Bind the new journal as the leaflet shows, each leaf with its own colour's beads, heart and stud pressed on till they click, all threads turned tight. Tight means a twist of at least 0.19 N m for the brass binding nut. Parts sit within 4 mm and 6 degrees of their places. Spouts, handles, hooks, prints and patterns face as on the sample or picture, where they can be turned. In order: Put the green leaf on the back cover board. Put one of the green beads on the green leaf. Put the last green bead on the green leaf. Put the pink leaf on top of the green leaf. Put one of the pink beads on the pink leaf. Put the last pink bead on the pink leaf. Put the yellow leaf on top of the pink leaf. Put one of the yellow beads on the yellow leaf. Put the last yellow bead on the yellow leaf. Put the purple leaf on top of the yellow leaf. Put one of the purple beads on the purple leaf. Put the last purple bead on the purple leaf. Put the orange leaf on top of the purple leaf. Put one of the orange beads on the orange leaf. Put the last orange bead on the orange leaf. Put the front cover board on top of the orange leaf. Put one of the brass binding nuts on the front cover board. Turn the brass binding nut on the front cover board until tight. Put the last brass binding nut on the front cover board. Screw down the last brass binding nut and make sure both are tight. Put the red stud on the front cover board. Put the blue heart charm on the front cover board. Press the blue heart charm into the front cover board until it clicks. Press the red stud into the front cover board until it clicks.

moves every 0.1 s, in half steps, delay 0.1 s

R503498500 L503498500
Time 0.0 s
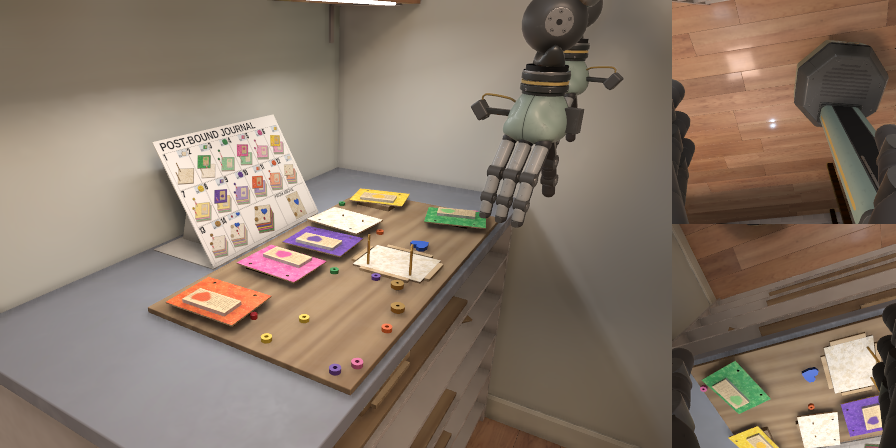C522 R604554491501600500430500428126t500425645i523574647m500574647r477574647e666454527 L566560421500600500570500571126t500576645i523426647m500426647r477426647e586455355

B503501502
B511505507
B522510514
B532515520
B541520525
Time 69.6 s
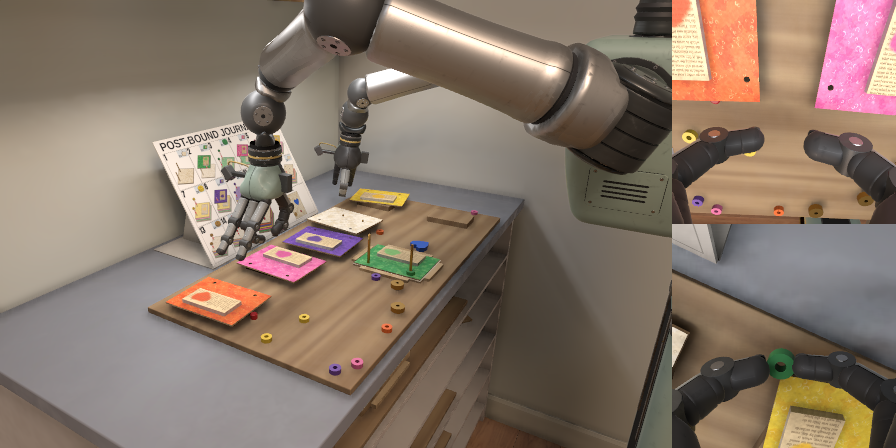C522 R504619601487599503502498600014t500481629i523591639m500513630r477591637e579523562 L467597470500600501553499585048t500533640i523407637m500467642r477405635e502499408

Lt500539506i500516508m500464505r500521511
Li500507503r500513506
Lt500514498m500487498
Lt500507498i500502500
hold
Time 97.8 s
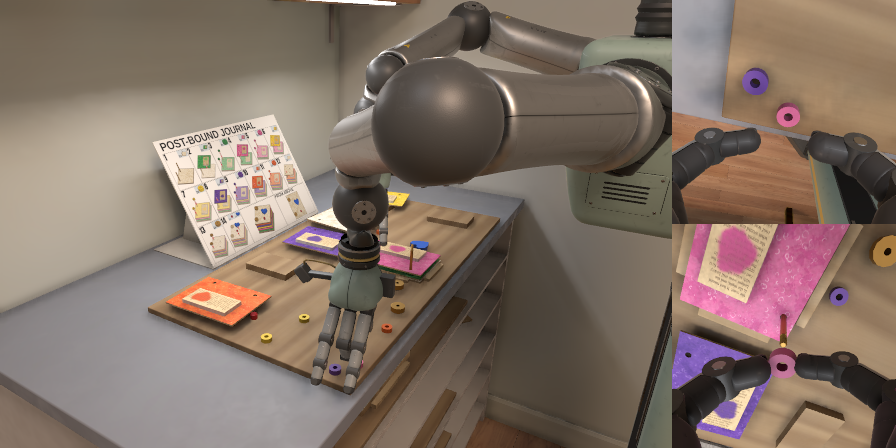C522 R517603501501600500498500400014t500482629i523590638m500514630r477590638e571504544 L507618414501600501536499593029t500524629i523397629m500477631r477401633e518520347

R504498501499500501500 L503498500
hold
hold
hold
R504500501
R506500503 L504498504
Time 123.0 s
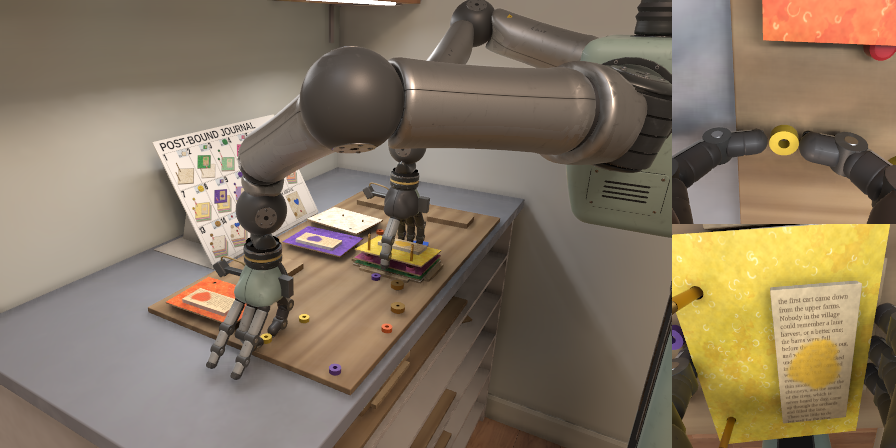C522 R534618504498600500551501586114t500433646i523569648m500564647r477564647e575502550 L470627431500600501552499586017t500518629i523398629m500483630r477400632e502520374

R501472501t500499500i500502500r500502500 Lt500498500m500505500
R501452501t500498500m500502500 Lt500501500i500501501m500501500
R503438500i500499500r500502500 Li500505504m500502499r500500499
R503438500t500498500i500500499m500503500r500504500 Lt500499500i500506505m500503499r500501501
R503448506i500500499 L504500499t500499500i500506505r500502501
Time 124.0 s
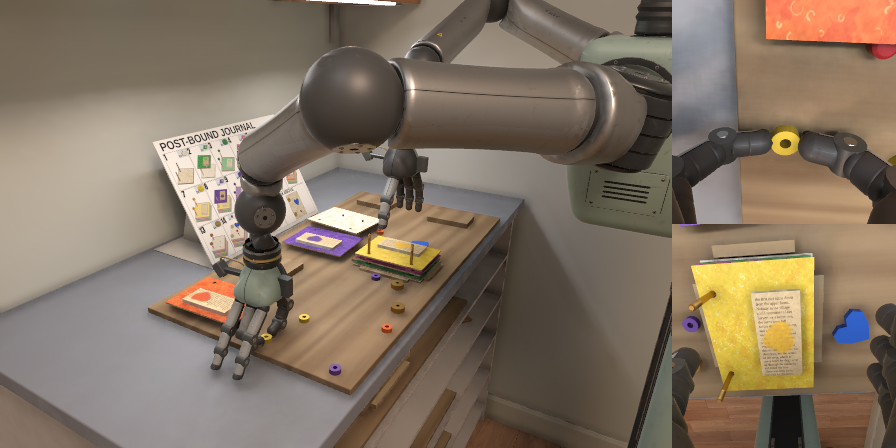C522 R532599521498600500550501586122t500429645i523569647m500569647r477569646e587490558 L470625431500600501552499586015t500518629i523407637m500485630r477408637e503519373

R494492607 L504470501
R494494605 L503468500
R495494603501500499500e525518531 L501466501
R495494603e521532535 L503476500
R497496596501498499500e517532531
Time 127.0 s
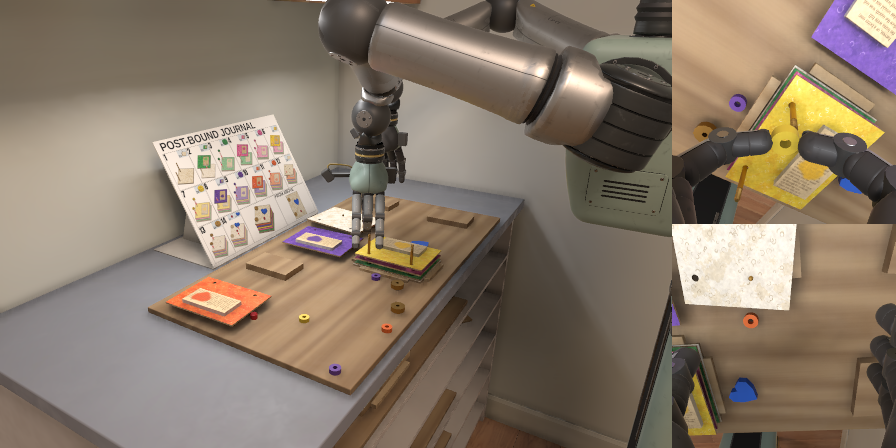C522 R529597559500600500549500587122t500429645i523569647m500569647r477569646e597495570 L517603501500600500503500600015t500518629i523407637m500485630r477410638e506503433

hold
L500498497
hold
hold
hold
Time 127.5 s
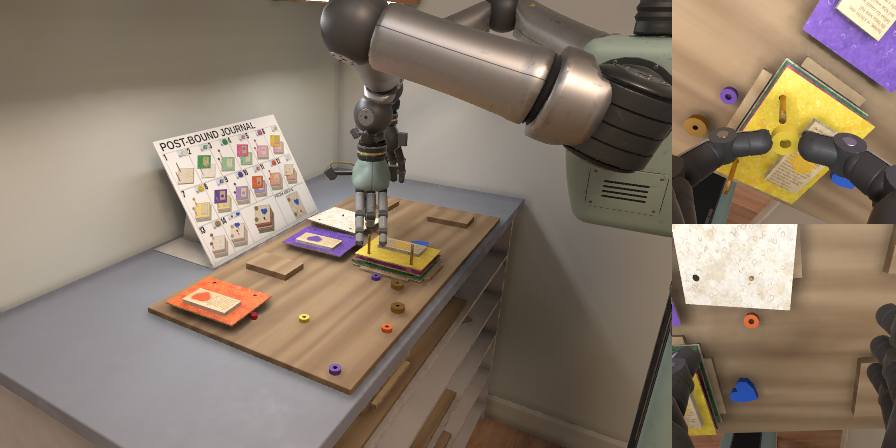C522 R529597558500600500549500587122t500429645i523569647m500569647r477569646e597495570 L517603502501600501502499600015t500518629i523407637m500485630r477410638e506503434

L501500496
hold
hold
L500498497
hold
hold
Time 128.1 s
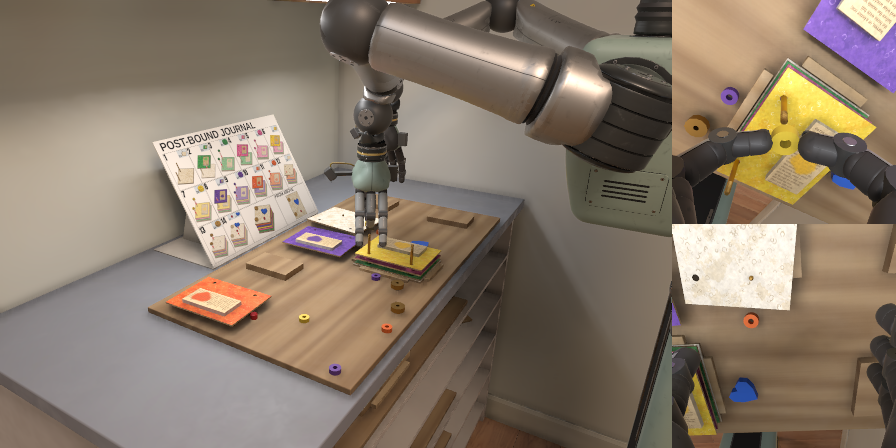C522 R529597558500600500549500587122t500429645i523569647m500569647r477569646e597495570 L517603502501600501502499600015t500518629i523407637m500485630r477410638e506503433

L503506497
L503516497499500501500
L503518497
L501514499
L500514497
L500514497
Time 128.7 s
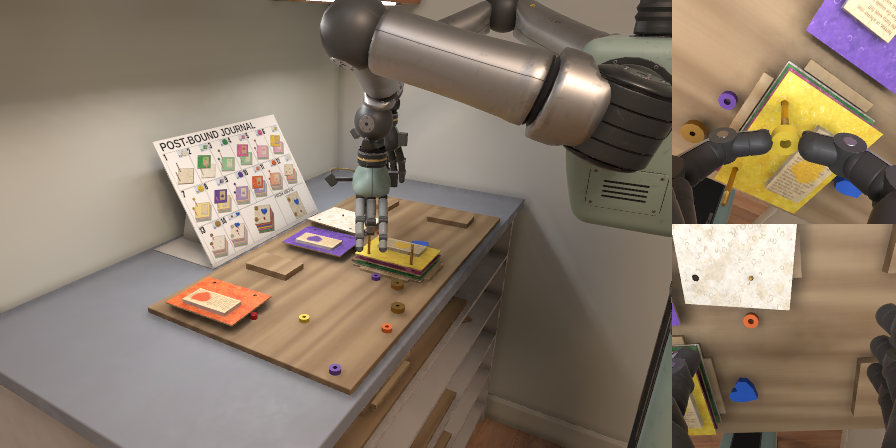C522 R529597559500600500549500587122t500429645i523569647m500569647r477569646e597495570 L517607502501600500502500600015t500518629i523407637m500485630r477410638e506506435

L501520499
L503528497
L503536497
L501538499
L501534499
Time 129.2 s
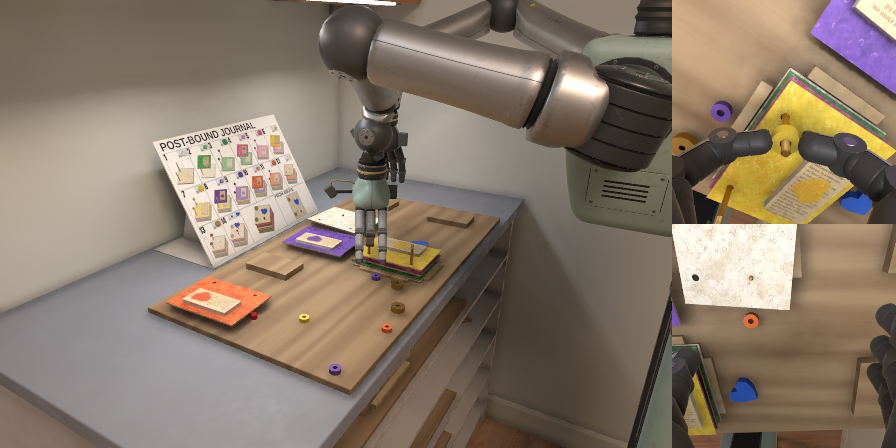C522 R529597558500600500549500587122t500429645i523569647m500569647r477569646e597495570 L517616501501600500502500600015t500518629i523407637m500485630r477410638e505511436

L501522499
L501510499
hold
hold
hold
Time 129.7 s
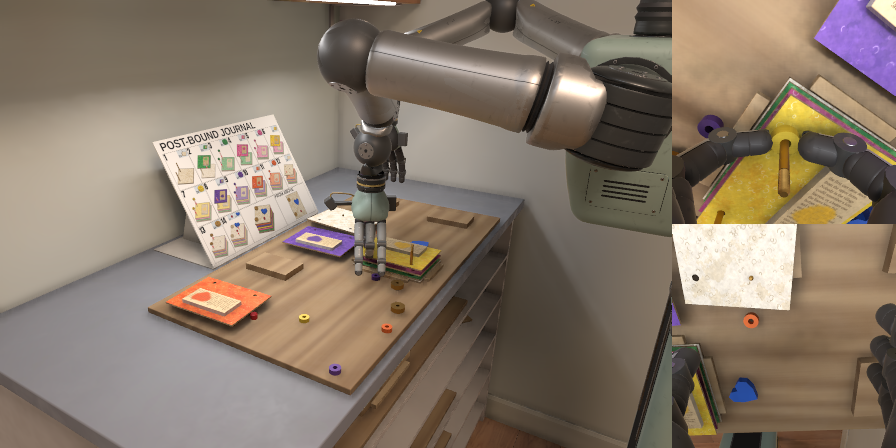C522 R529597558500600500549500587122t500429645i523569647m500569647r477569646e597495570 L517619502501600500502500600015t500518629i523407637m500485630r477410638e505513437

Lt500499500m500501500
Lt500500499m500501500
Lt500501500m500499500
L503496497
L503486497t500502500m500499499
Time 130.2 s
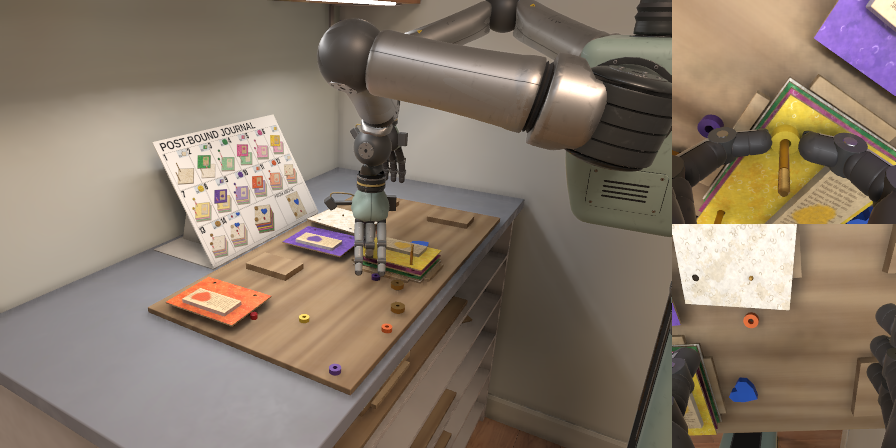C522 R529597558500600500549500587122t500429645i523569647m500569647r477569646e597495570 L517619502501600500502500600017t500519629i523407637m500484631r477410638e505513437

L500472497m500498500
L500454497t500503500m500498500
L501442499t500501500i500497498m500497500r500497498
L500444497i500494495r500492495
L499458493i500493494r500491493
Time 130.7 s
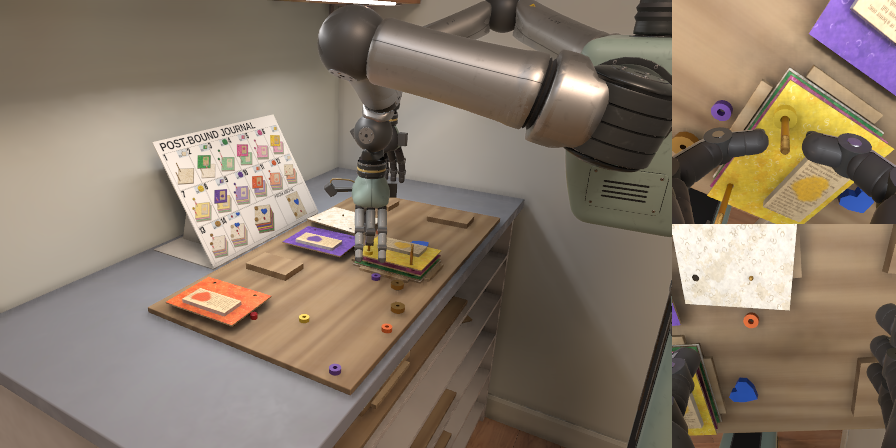C522 R529597558500600500549500587122t500429645i523569647m500569647r477569646e597495570 L517607501500600500502500600022t500521628i523404635m500481630r477406636e505506434

L490476476500504500500i500496497r500493494
L478490460500508500500i500497498r500496497e490486462
L465502436501516499500i500496497r500493494
L455512418500524500500i500496496r500496496
L449520409500526500500r500498498
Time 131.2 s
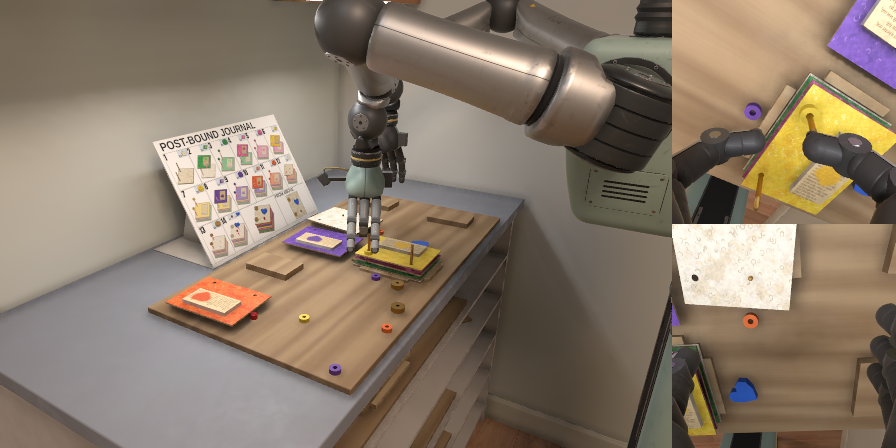C522 R529597559500600500549500587122t500429645i523569647m500569647r477569646e597495570 L511605491501600501512499599023t500521628i523401632m500481630r477398630e502503421

L448524408500524500500
L448524408500524500500
L451522411500524500500e495506421
L449522409500524500500e499506422
L449522409500522500500e500514424
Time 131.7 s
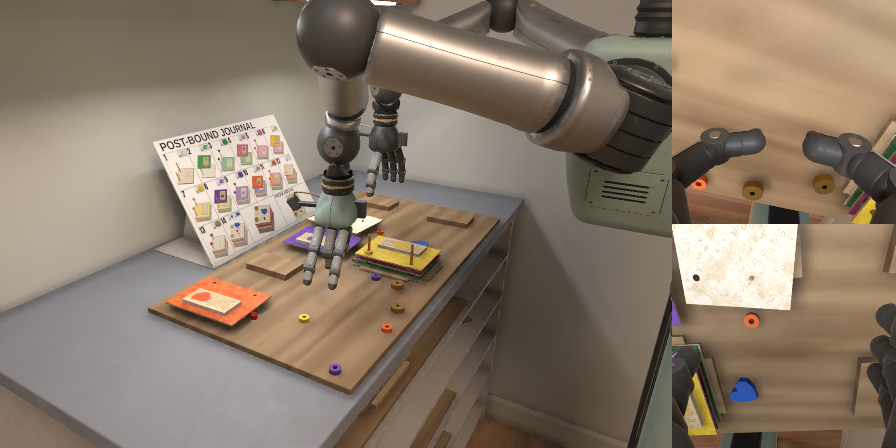C522 R529597558500600500549500587122t500429645i523569647m500569647r477569646e597495570 L497611466501600501534499594023t500521628i523398629m500481630r477398629e500506397

L452524415500522500500e500532424
L456522422500520500500e503532432
L468516439500516500500e506518452
L478508457499512501500e503518469
L490502482
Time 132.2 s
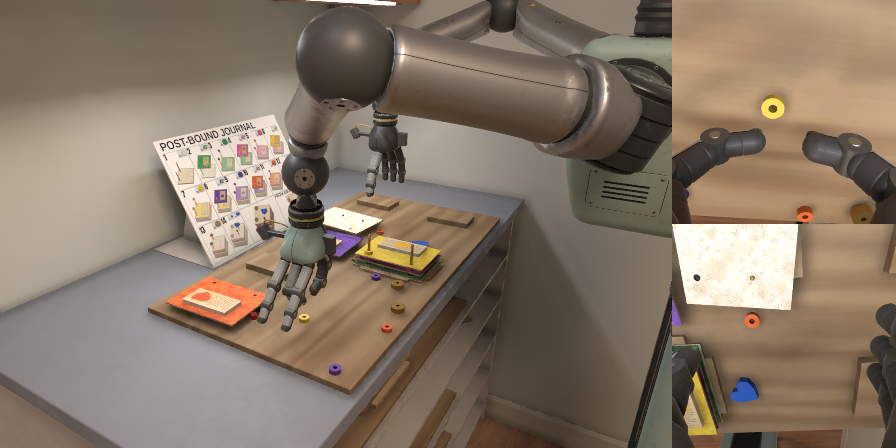C522 R528597558500600500549500587122t500429645i523569647m500569647r477569646e597495570 L485617445501600502552498586023t500521628i523398629m500481630r477398629e501512380

L500500494
hold
hold
hold
hold
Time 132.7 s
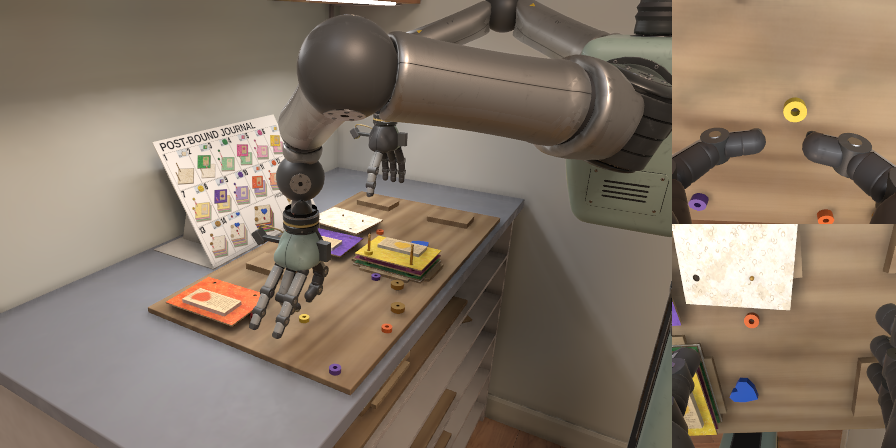C522 R529597558500600500549500587122t500429645i523569647m500569647r477569646e597495570 L485618444501600501552499585023t500521628i523398629m500481630r477398629e501513380

hold
L503498503
hold
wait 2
L503510506t500503500m500497500
L504524510
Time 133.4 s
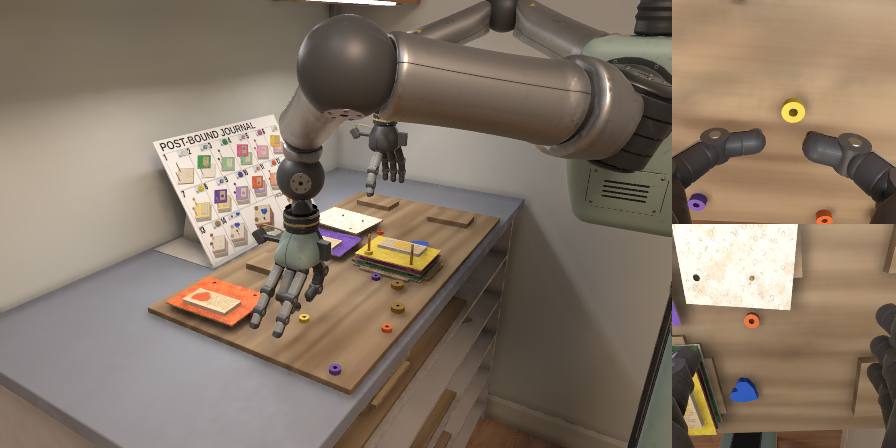C522 R529597558500600500549500587122t500429645i523569647m500569647r477569646e597495570 L485618445501600501552499585023t500521628i523398629m500481630r477398629e501513381

L503530508m500498500
L500530503
L501524501
L504516499
hold
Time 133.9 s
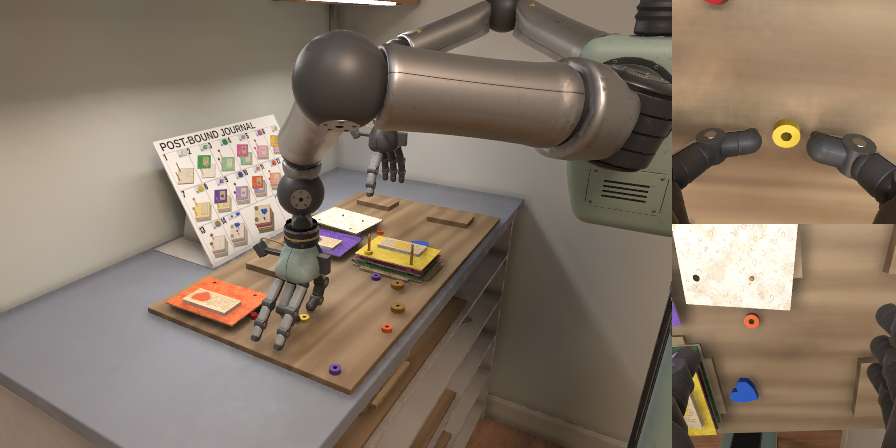C522 R529597558500600500549500587122t500429645i523569647m500569647r477569646e597495570 L485626446501600501552499585028t500524628i523398629m500478630r477398629e500517383

L501500499
hold
hold
L503500500t500497500m500502500
L503502500t500494500m500505500
L503504500
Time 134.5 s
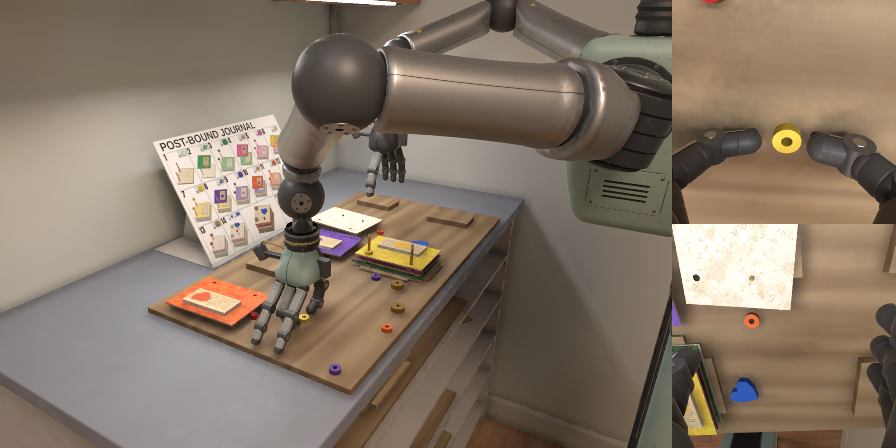C522 R529597558500600500549500587122t500429645i523569647m500569647r477569646e597495570 L485626446501600501552499585024t500522628i523398629m500480630r477398629e500517384

L503504500500502500500m500505500
Lm500504501
Lt500498501m500504501
Lt500498501m500504501
Lt500501500m500501500
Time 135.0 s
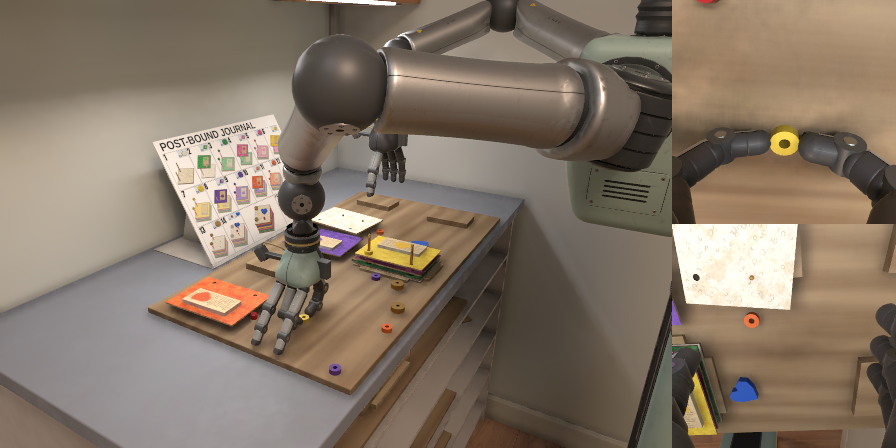C522 R529597558500600500549500587122t500429645i523569647m500569647r477569646e597495570 L485627446501600501553499585015t500518629i523398629m500485630r477398629e500517384

Lt500500499i500503503m500502499r500504503
Li500505504r500506505
Lt500498499i500506505m500503499r500506505
L503500500t500498500i500506505r500506505
L503494500
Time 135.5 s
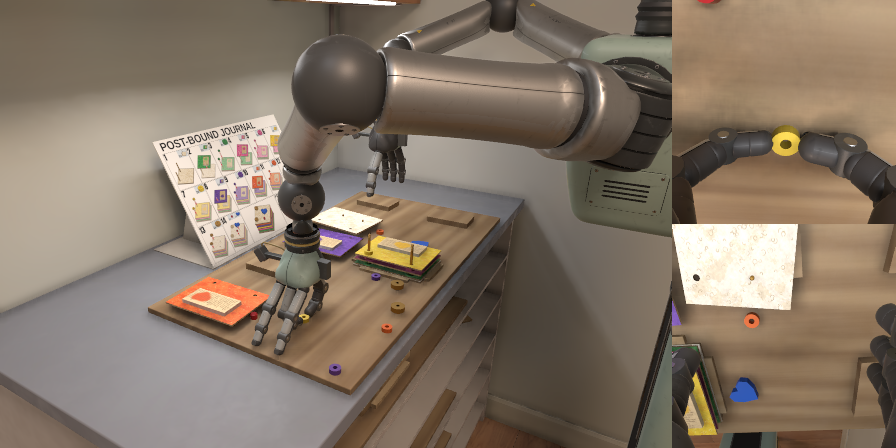C522 R529597558500600500549500587122t500429645i523569647m500569647r477569646e597495570 L485627446501600501553499585015t500518628i523400631m500486630r477400631e500517384

L503486500i500506505r500506505
L503478500i500506505r500506505
L503472500
L503468500r500501501
L501466501i500499499r500499499
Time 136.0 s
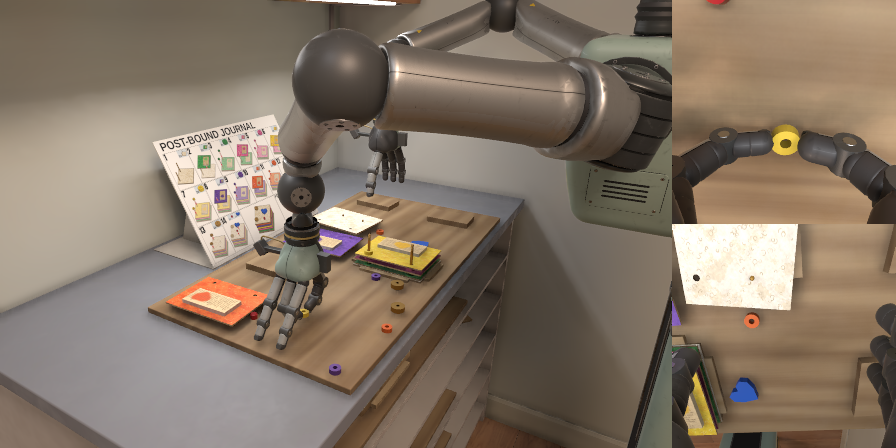C522 R529597558500600500549500587122t500429645i523569647m500569647r477569646e597495570 L485621446501600501553498585014t500518629i523407637m500486630r477406637e500515382

L503478500
hold
Li500501501r500497498
hold
hold
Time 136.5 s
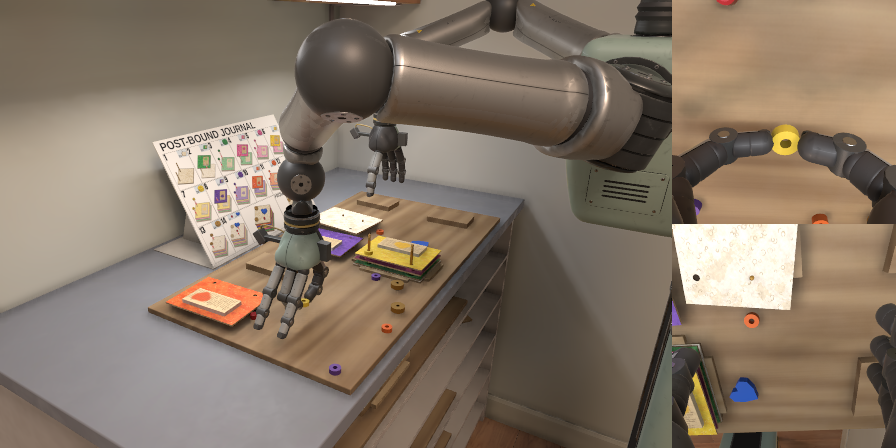C522 R529597558500600500549500587122t500429645i523569647m500569647r477569646e597495570 L485619446501600501553498585014t500518629i523405636m500486630r477407638e501514382

Lt500498499i500498499
R493502493t500501500r500499500 L513494507499502501500
R477508480t500504501i500498501m500499501r500497501 L530490521499508501500
R459514467t500501500i500499500m500501500r500499500 L551484540501514501500e496486535
R441520457t500503500i500498500m500499500r500498500 L571478554500518500500e494482545
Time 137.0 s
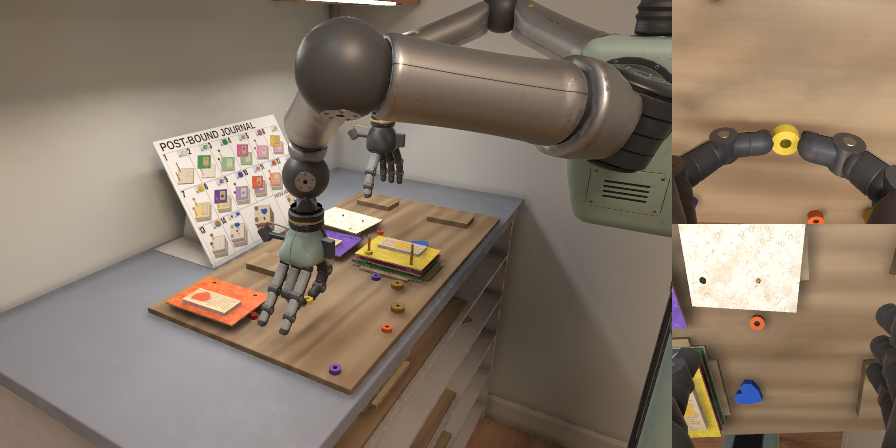C522 R523599554501600500549500587120t500431646i523568647m500569647r477568647e592497567 L491617451500600501557499582014t500518629i523406636m500486630r477405636e500512385

R429524449t500502500i500499500r500499500 L583474561500522500500e496480561
R427526443 L586474564500524500500e497480568
R425526442t500498499i500501500m500500499r500501500 L587474565500524500500e498480575
R427526443t500497499 L586474564500522500500
R427526446 L587474565500522500500
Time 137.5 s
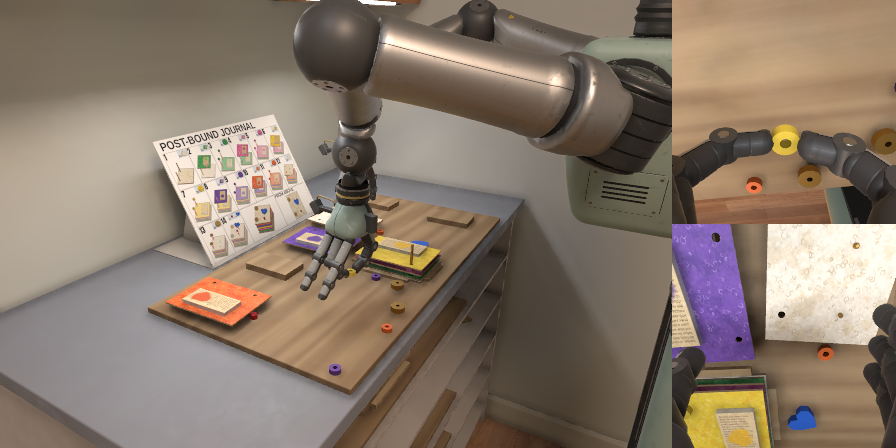C522 R505605541501600500549500587118t500432645i523568647m500568647r477567647e573505549 L510611467500600501572500569014t500518629i523406636m500486630r477405636e499506404

R431524447 L589474567501524499500
R442518456 L586474564501522499500
R459512467e465546433 L583474561500522500500
R479506482e479540459 L572478553500518500500
R497502494e492520483 L554484540500514500500
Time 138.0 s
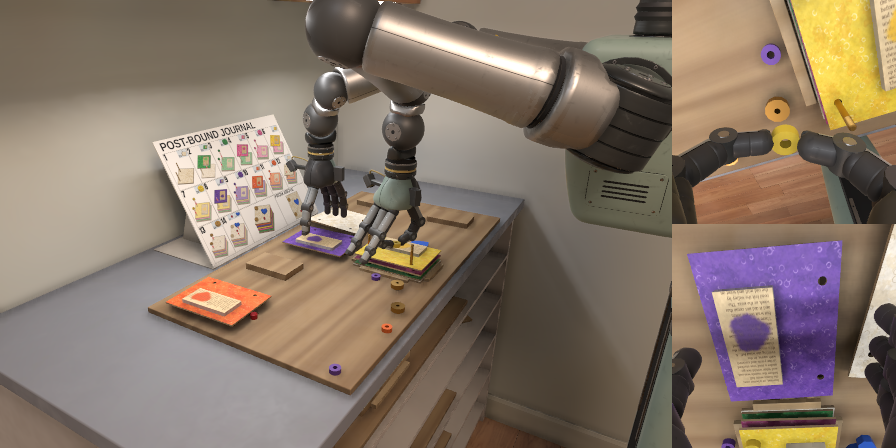C522 R489611528501600500549500587120t500431645i523568647m500568646r477568647e562517531 L534604485500600501586500551014t500518629i523406636m500486630r477405636e504502426

L532490524
L514496509499504499500
R501498499
L500500497501500499500
hold
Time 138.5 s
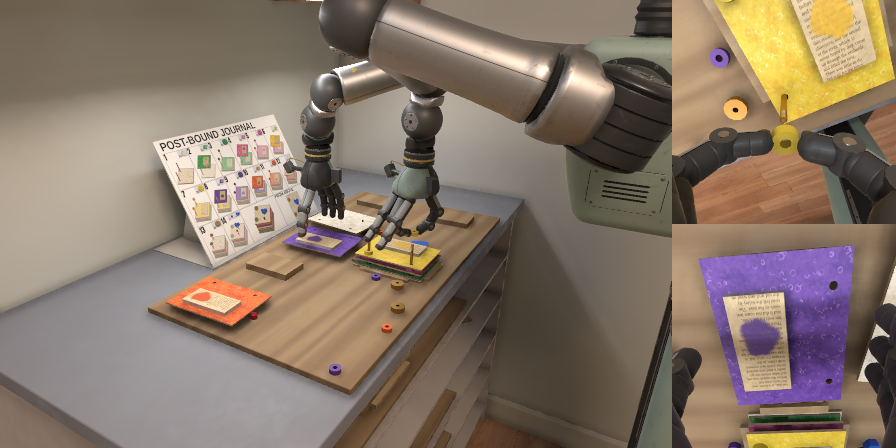C522 R489611528500600500549500587120t500431645i523568647m500568646r477568647e562517530 L538603489501600500588499548014t500518629i523406636m500486630r477405636e505501430

hold
hold
hold
R506498500 L503498500
hold
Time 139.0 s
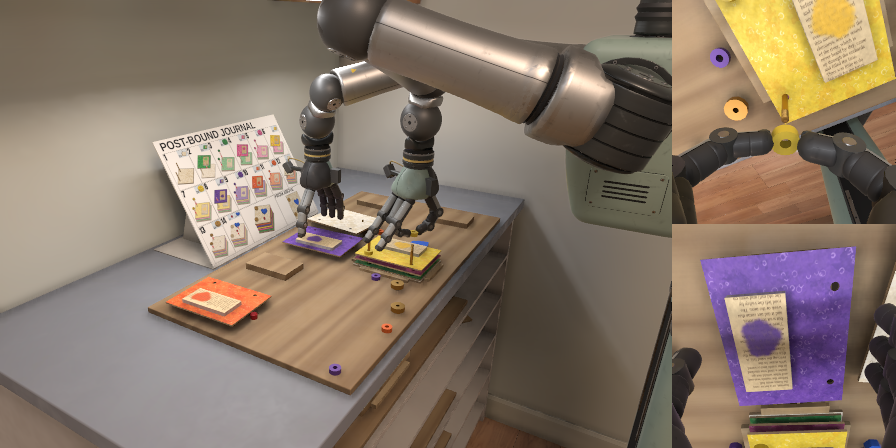C522 R489611528500600500549500587120t500431645i523568647m500568646r477568647e562517531 L538603488501600501588499548014t500518629i523406636m500486630r477405636e505502430

R506498500
hold
hold
R503514500 L503508500
R501532501 L503516500499500501500
